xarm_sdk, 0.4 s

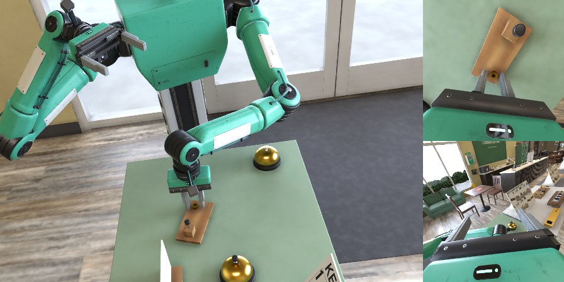R 481 -222 454, 82 54 -17, 55 -84 -2, 110. L 585 -147 23, -1 0 -100, -30 -96 1, 29. Camera 1374 -256 878, -76 18 -63, 32 94 -12
right.set_servo_cartesian([481.3, -221.9, 454.0, -171.9, -79.9, 25.2])
right.set_gripper_position(850)
left.set_servo_cartesian([585.1, -147.2, 23.1, 179.6, 0.4, -17.2])
left.set_gripper_position(226)

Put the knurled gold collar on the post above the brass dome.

right.set_servo_cartesian([481.2, -221.8, 454.0, -171.8, -79.8, 25.1])
left.set_servo_cartesian([584.4, -147.3, 23.0, 179.6, 0.0, -17.2])
left.set_gripper_position(64)
